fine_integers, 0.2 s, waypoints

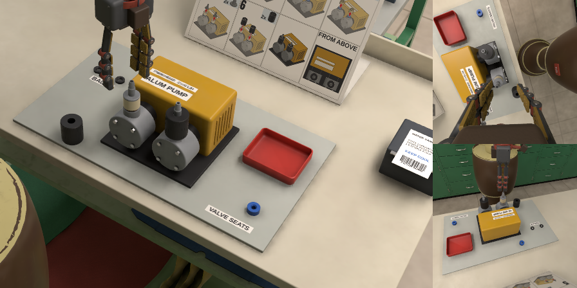R 459 -52 1026, -1 0 -100, -97 23 1, 60. Camera -322 -680 1880, 61 33 -72, 55 -83 9
45884,-5233,102591,19484,-24590,-136,5995

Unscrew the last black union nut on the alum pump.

47386,-10578,102942,12946,-28552,-9,5997
